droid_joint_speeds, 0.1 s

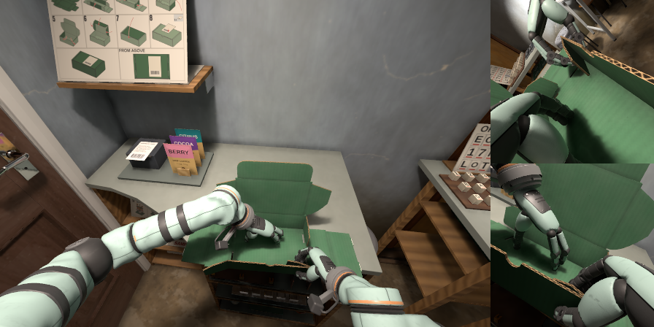R joints 19 44 -45 136 32 -80 97, 367 -84 836, 7 42 -90, 99 4 9, 11, tips 14 28 104, 18 53 105, 4 51 105. L joints 47 33 -50 102 81 -72 -7, 442 13 814, 13 0 -99, -8 100 -1, 75, tips 13 4 104, 18 -84 105, 3 -83 105. Torso joints 235. Base. Head 8 34. Camera 147 12 1368, 74 11 -66, 14 -99 -2

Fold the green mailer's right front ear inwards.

[-0.07, 0.15, 0.08, -0.03, -0.14, 0.31, -0.12, 0.85, 0.000, -0.010, -0.003, 0.001, 0.019, 0.004, 0.000, 0.011, 0.000, 0.00, 0.00, 0.00, 0.00, 0.00, 0.00, 0.00, 0.25, 0.000, 0.000, 0.000, 0.000, 0.000, 0.000, 0.000, 0.000, 0.000, 0.000, 0.000, 0.000, 0.00, 0.00, 0.00]
